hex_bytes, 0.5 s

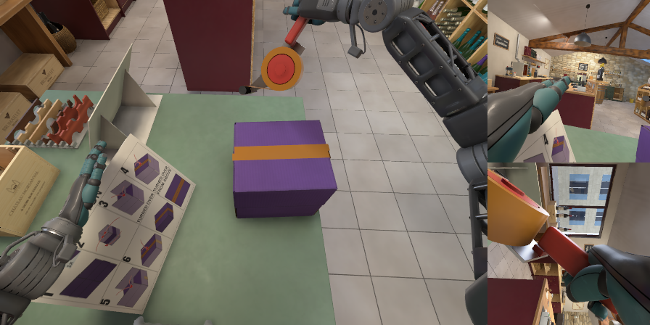R 164 285 647, -3 51 86, -97 -24 10, 0, tips 33 78 87, 21 98 125, 6 44 80, -8 22 69. L -284 467 237, 57 58 59, 39 44 -81, 29, tips 55 -104 74, 27 -143 96, 5 -153 102, -18 -144 98. Base. Head -25 58. Camera 752, 0 85 53, 100 0 0

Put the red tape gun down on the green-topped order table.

801446B25951948AFDFFF8008008008008008008008008008008008008098018038028177EEB2E800800800800800800800800800800800800800800800800800
